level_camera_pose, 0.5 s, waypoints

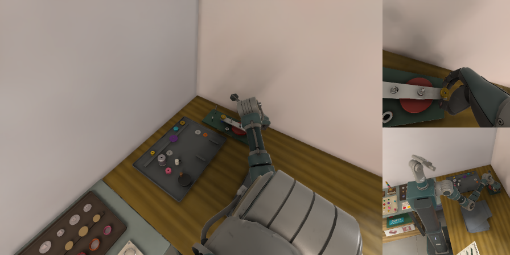R 297 624 546, 0 100 0, 87 0 49, 33, tips 15 23 124, 24 71 125, 6 71 125, -10 41 58, -22 40 53. Base. Head -46 48. Camera 683, 0 75 67, 100 0 0
R574656387500600500587500549033t500500500i500500500m500500500r500500500l500500500 B500500500 E500500

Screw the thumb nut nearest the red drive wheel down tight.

R574656386500600501495499600034i500501500m501501500r500500507l501499504
